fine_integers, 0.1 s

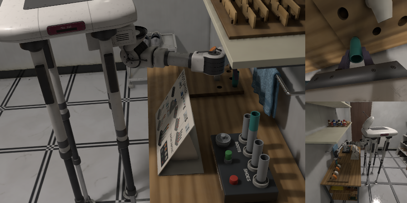R 788 75 93, 22 -8 -97, 35 94 0, 34. Base. Camera 47 -1393 1091, 15 80 -58, 97 -23 -7
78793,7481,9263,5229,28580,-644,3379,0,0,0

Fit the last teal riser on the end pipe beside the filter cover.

78390,6381,12662,5208,28567,-637,2412,-4,0,0
